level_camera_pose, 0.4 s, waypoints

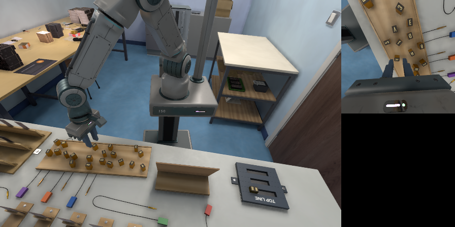R -271 512 394, 0 100 0, -34 0 -94, 25. Base. Camera 1381, 4 66 75, 100 -6 0
R432628349500600500466500406025 B500500500

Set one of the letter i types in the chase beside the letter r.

R403630352500600500463500407025
